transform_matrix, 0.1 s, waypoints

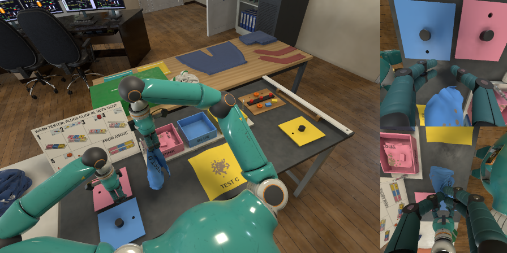R 387 50 329, 0 1 -100, -99 -10 0, 0, tips 0 -7 143, 12 7 145, -12 7 145. L 378 229 141, 0 0 -100, 100 1 0, 26, tips 0 22 145, 12 -20 146, -12 -20 146. Base. Camera -85 67 850, 66 -24 -71, -42 -90 -9
right matrix: 0.100 -0.995 -0.003 0.387 -0.995 -0.100 0.006 0.050 -0.006 0.003 -1.000 0.329; gripper: 0.000; thumb: 0.000 -0.007 0.143; index: 0.012 0.007 0.145; middle: -0.012 0.007 0.145
left matrix: -0.012 1.000 -0.003 0.378 1.000 0.012 -0.001 0.229 -0.001 -0.003 -1.000 0.141; gripper: 0.026; thumb: 0.000 0.022 0.145; index: 0.012 -0.020 0.146; middle: -0.012 -0.020 0.146
base: 0.000 0.000 0.000

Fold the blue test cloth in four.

right matrix: 0.100 -0.995 -0.003 0.386 -0.995 -0.100 0.006 0.050 -0.006 0.003 -1.000 0.329; thumb: 0.000 -0.002 0.141; index: 0.012 0.003 0.143; middle: -0.012 0.003 0.143
left matrix: -0.017 1.000 0.000 0.377 1.000 0.017 -0.002 0.229 -0.002 0.000 -1.000 0.141; index: 0.012 -0.021 0.146; middle: -0.012 -0.021 0.146
